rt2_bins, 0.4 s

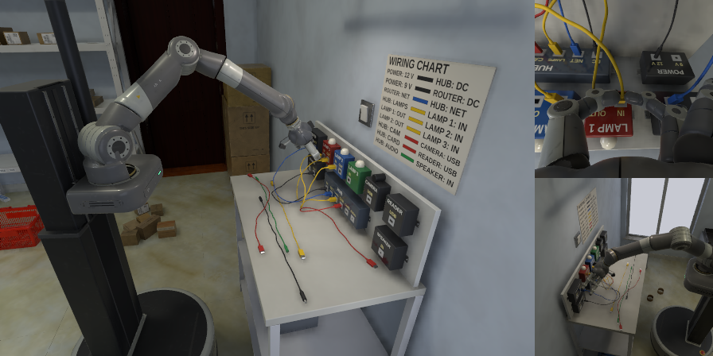R 764 320 177, 54 15 -82, -20 98 5, 6, tips 0 -18 157, 30 126 156, 0 11 160, -30 108 170. Camera 507 -860 671, 4 89 -45, 100 -5 -1

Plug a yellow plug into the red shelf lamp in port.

0 129 128 127 125 86 123 255 128 128 128 128 128 128 128 128 128 128 128 128
